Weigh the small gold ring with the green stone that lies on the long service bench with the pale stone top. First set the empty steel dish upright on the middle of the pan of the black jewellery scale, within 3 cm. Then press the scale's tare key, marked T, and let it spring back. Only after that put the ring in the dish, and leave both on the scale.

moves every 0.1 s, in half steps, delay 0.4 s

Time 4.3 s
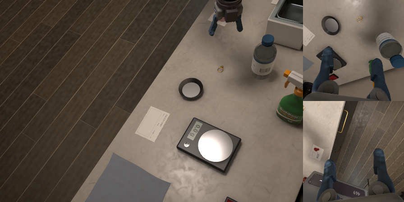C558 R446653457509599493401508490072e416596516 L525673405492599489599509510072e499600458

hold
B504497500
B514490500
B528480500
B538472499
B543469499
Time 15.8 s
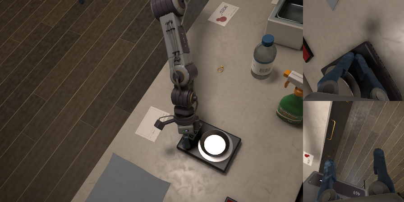C558 R418653446509599493401508491072e389596505 L485723332493585447489552585000e485642412

L570498654514462531500
L570506656514462531500
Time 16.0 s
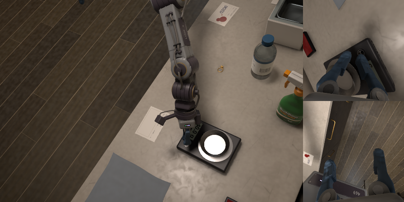C558 R418653446509599492401508491072e389596505 L487716335492585448481550585014e485634413

L569510658516462530500
L569518658516462530500
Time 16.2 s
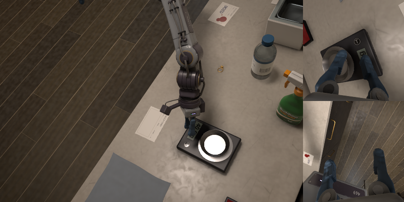C558 R418653446509599493401508491072e389596505 L491712344490586450469545584026e487625416

L568524657518462528500
L570530654518460528500
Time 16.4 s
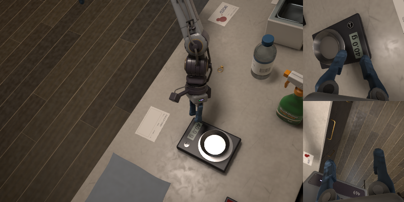C558 R418653446509599493401508491072e389596505 L497712355488587452457540581026e491618420

L567534653518460528500
L566538649518462528500
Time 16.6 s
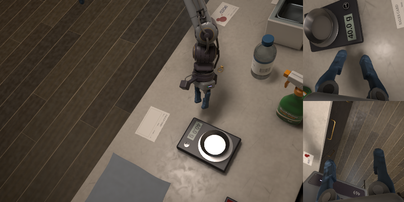C558 R418653446509599493401508491072e389596505 L502712367486587453446533578026e496614422

L561538640517464526500
L549534618515470520500
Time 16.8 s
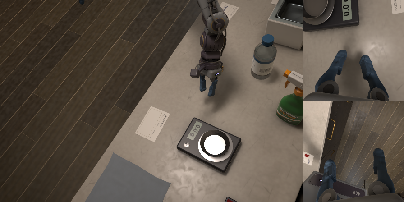C558 R418653446509599493401508491072e389596505 L508714379484588455436525573026e502611425

L538526591511476515500
L523518556
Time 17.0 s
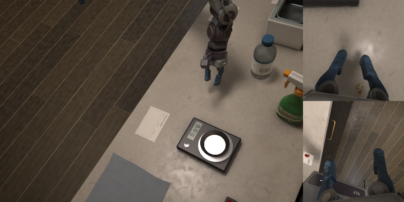C558 R418653446509599493401508491072e389596505 L513716391482589458427517566026e509611426

hold
L504504511
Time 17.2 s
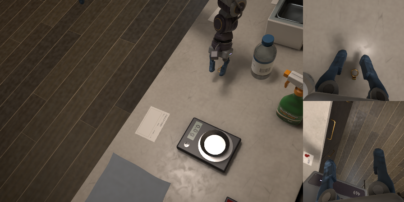C558 R418653446509599493401508491072e389596505 L519719402480589460420509559026e517612427

hold
hold
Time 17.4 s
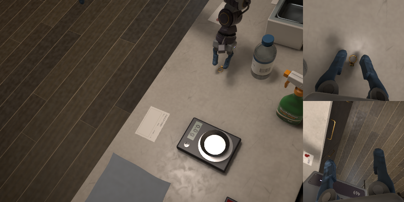C558 R418653446509599493401508491072e389596505 L522722410479590461416503554026e523614428

hold
L499516498
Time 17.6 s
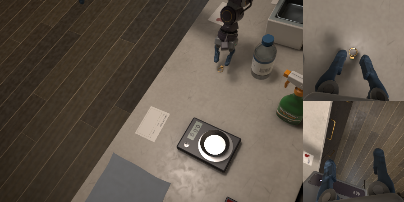C558 R418653446509599493401508491072e389596505 L523723413478590462414501551026e525616428

L499530498
L499540498
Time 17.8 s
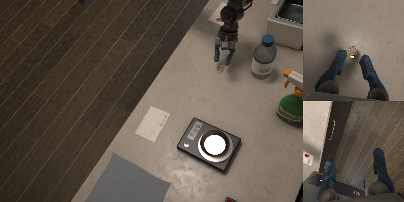C558 R418653446509599493401508491072e389596505 L523723414478590462414501551026e526616428

L499542498
L500536500
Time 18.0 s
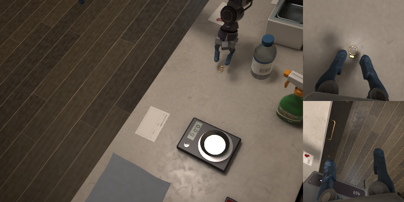C558 R418653446509599493401508491072e389596505 L523723414478590462414501551026e526616428

L500528500
L500518500
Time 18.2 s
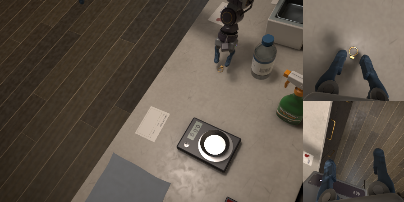C558 R418653446509599493401508491072e389596505 L523725414478590462414500551026e527617428

hold
hold
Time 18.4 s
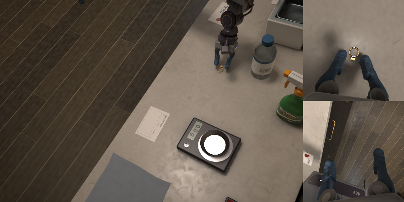C558 R418653446509599493401508491072e389596505 L523729413478590462414501551026e529620427

L500502500500500500474
hold
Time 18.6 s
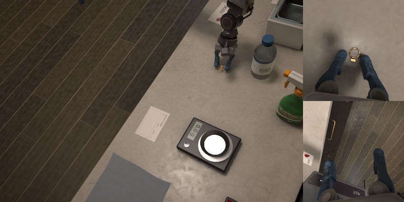C558 R418653446509599493401508491072e389596505 L523731413478590462414501551026e530623426

hold
L502502499500500500500
hold
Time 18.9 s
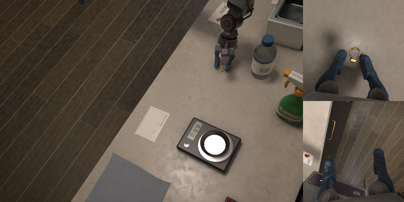C558 R418653446509599493401508491072e389596505 L523731413478590462414500551026e531624426

hold
hold
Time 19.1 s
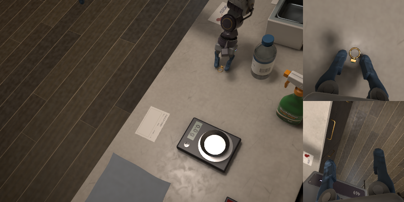C558 R418653446509599493401508491072e389596505 L523731414478590462414500551024e531624426

hold
L500496500
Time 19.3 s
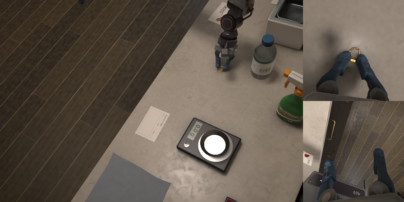C558 R418653446509599493401508491072e389596505 L523732413478590462414500551010e531624426

L500476500
L500452500
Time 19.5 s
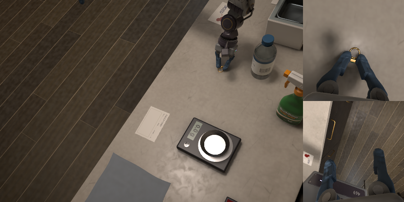C558 R418653446509599493401508491072e389596505 L523732413478590462414500551010e531624426

L500438500e463442516
L499438498e463442521
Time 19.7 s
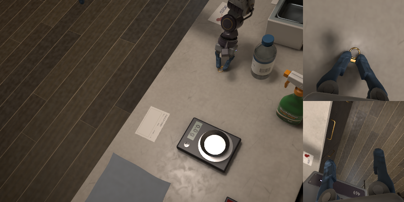C558 R418653446509599493401508491072e389596505 L523732413478590462414500551009e531624426

L499454498
hold
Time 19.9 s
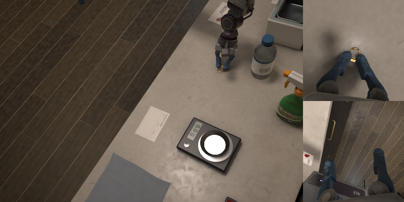C558 R418653446509599493401508491072e389596505 L523731414478590462414500551009e531623426

hold
hold
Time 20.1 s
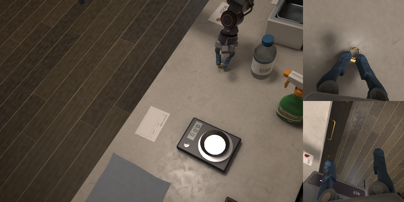C558 R418653446509599493401508491072e389596505 L523726414478590462414500551009e528619427

hold
hold
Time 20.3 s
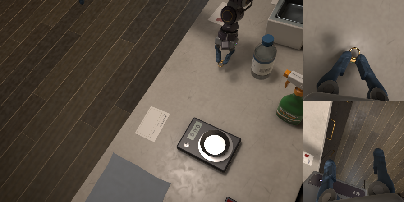C558 R418653446509599493401508491072e389596505 L523722414478590462414500551009e525615429

L494492477500494500500
L490482451502488499500
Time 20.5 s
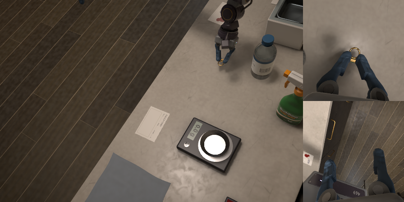C558 R418653446509599493401508491072e389596505 L523721413478590462414500551009e524614430

L485470416504480499500
L481462390504474499500
L478462375502468499500
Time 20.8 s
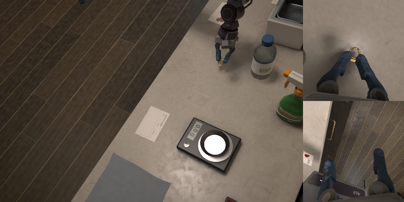C558 R418653446509599493401508491072e389596505 L523720413478590462414500551009e524613430

L475464367501466497500
L473472361499464498500
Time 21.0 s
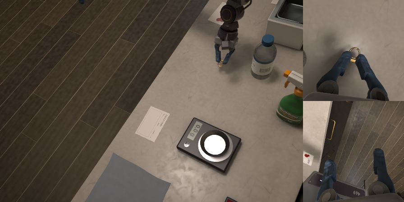C558 R419653446509599493401508491072e389596505 L523720411478590462413500549009e522612429

L473478359499464498500
L472486358500464500500
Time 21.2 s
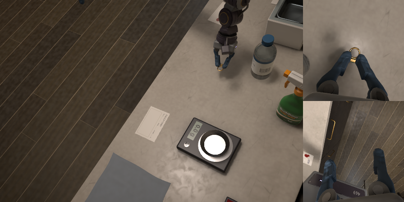C558 R418653446509599493401508491072e389596505 L522717403481590462410500543009e517610429

L472492358498464501500
L475496359497464499500
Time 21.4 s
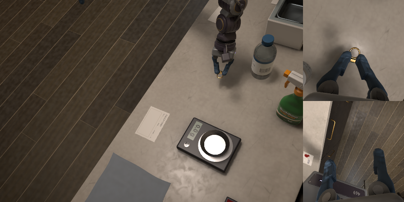C558 R418653446509599492401508491072e389596505 L520714393485591461406500535009e511609428

L475498359496466499500
L475498359496466499500
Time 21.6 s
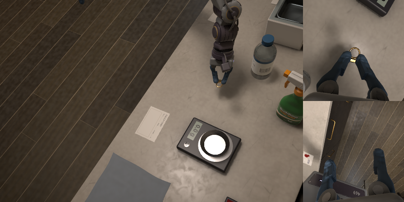C558 R418653446509599492401508491072e389596505 L518712382489591460404500526009e506609427

L475500359496466499500
L477508366496466499500
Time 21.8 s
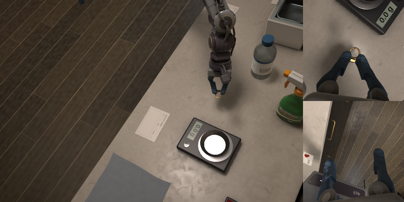C558 R418653446509599492401508491072e389596505 L516712371493591460401500517009e503612424

L480518380494470500500
L488538418494478502500
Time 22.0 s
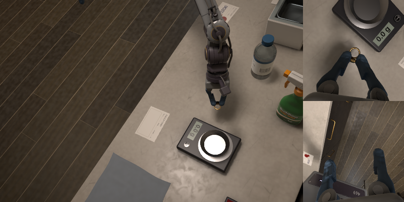C558 R418653446509599492401508491072e389596505 L514711360497591459400500508009e501616421

L495554453
L500556481
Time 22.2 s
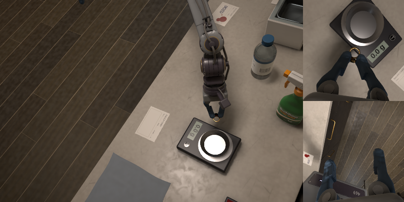C558 R418653446509599492401508491072e389596505 L512711349501591458400501499009e499621417

L502546493
L504528499
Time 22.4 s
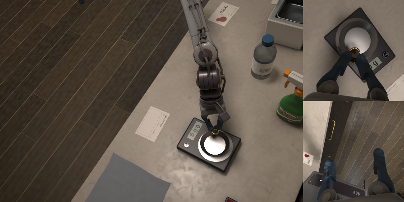C558 R418653446509599492401508491072e389596505 L509712339505590458400501490009e498629414

hold
hold
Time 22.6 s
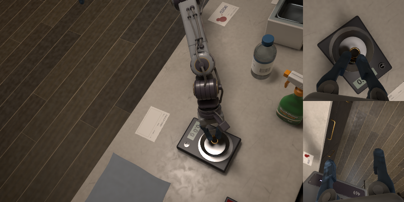C558 R418653446509599492401508491072e389596505 L508716334506590457401500485009e498636411

hold
hold
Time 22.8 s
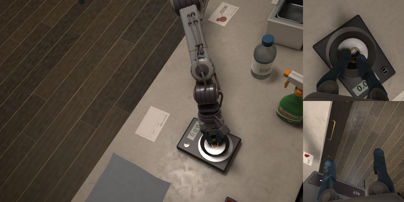C558 R418653446509599492401508491072e389596505 L508720333507590456401500485009e498640411

L500500500500500500510
L500500500500500500507
